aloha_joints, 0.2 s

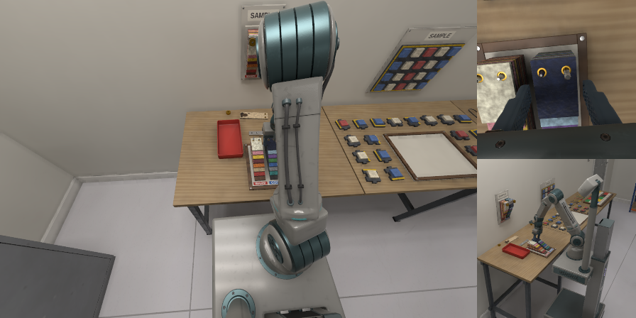R joints -18 26 -30 125 30 29 -33, 482 -52 79, 11 0 -99, -3 -100 -1, 59. Torso joints 495. Base. Head -5 56. Camera -6 144 695, 56 -5 -83, -9 -100 0
[-0.310, 0.460, -0.518, 2.180, 0.518, 0.502, -0.572, 0.53, 0.495, 0.000, 0.000, 0.000, -0.086, 0.978]

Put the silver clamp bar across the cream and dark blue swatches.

[-0.309, 0.461, -0.518, 2.180, 0.518, 0.503, -0.573, 0.53, 0.496, 0.000, 0.000, 0.001, -0.086, 0.978]
